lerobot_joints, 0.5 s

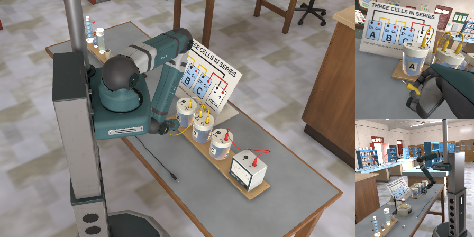R joints -43 91 122 -80 44, 277 253 37, -9 49 -87, 99 17 0, 1, tips 18 34 106, 19 55 108, 7 45 62. Torso joints 888. Base. Camera -8 -966 1293, 19 70 -69, 97 -22 5
{"j1.pos": -43.4, "j2.pos": 91.3, "j3.pos": 122.4, "j4.pos": -79.7, "j5.pos": 43.7, "grip.pos": 1, "thumb_x.pos": 18.0, "thumb_y.pos": 34.4, "thumb_z.pos": 106.3, "index_x.pos": 18.7, "index_y.pos": 55.4, "index_z.pos": 107.7, "middle_x.pos": 6.6, "middle_y.pos": 44.9, "middle_z.pos": 62.2, "t1.pos": 887.9, "forward.pos": 0.0, "left.pos": 0.0, "turn_left.pos": 0.0}

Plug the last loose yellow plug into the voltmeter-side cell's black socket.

{"j1.pos": -43.4, "j2.pos": 96.1, "j3.pos": 116.8, "j4.pos": -79.0, "j5.pos": 43.7, "grip.pos": 0, "thumb_x.pos": 18.0, "thumb_y.pos": 39.4, "thumb_z.pos": 104.3, "index_x.pos": 19.6, "index_y.pos": 50.5, "index_z.pos": 104.7, "middle_x.pos": 6.6, "middle_y.pos": 44.4, "middle_z.pos": 62.6, "t1.pos": 887.9, "forward.pos": 0.0, "left.pos": 0.0, "turn_left.pos": 0.0}
